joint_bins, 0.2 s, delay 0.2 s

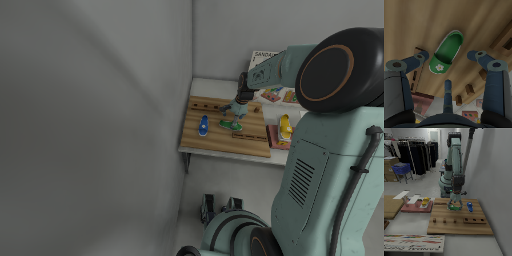R joints -5 27 100 -1 44 12, 481 47 880, -1 0 -100, 99 -11 -1, 83, tips 0 -50 147, 43 25 147, -43 25 147. Torso joints 232. Base. Camera 42 219 1465, 52 7 -85, 13 -99 0

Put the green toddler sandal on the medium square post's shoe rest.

128 133 129 128 122 129 164 128 126 128 129 129 128 127 129 128 128 128 128 128
